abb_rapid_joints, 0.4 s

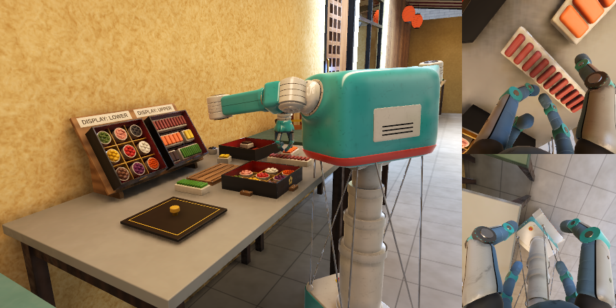R joints 77 79 -70 137 93 -83 -111, 327 -271 893, 0 -1 -100, -99 -10 0, 80, tips 0 -47 123, 47 0 123, 0 46 123, -46 0 123. L joints 71 50 -66 130 -98 93 38, 330 153 848, -1 0 -100, 58 -82 -1, 75, tips 0 69 123, 8 0 123, 0 -19 91, -8 0 123. Torso joints 371. Base. Camera -929 860 1188, 91 -33 -24, -35 -93 -4
T_ROB_R: MoveAbsJ [77.1,79.2,-70.4,137.2,93.4,-82.9,-111.2], vmax, fine, tool0;
T_ROB_R: g_MoveTo 79.5;
T_ROB_R: Set_thumb [0.0,-46.7,123.1];
T_ROB_R: Set_index [47.0,0.0,123.3];
T_ROB_R: Set_middle [0.0,46.3,123.0];
T_ROB_R: Set_ring [-46.4,0.0,123.0];
T_ROB_L: MoveAbsJ [70.7,49.7,-66.4,129.8,-98.4,93.3,38.0], vmax, fine, tool0;
T_ROB_L: g_MoveTo 75.0;
T_ROB_L: Set_thumb [0.0,69.3,122.8];
T_ROB_L: Set_index [8.4,0.0,123.3];
T_ROB_L: Set_middle [0.0,-19.1,91.0];
T_ROB_L: Set_ring [-8.3,0.0,122.8];
Set_torso [370.7];
Set_base [0.0,0.0,0.0];

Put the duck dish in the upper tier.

T_ROB_R: g_MoveTo 79.2;
T_ROB_R: Set_thumb [0.0,-47.0,123.1];
T_ROB_R: Set_index [46.8,0.0,123.3];
T_ROB_R: Set_middle [0.0,46.6,123.0];
T_ROB_R: Set_ring [-45.8,0.0,123.1];
T_ROB_L: MoveAbsJ [69.9,49.3,-67.1,129.5,-99.7,92.9,38.3], vmax, fine, tool0;
T_ROB_L: g_MoveTo 75.3;
T_ROB_L: Set_index [8.3,0.0,123.3];
T_ROB_L: Set_ring [-8.4,0.0,122.8];
Set_base [0.1,0.0,0.0];
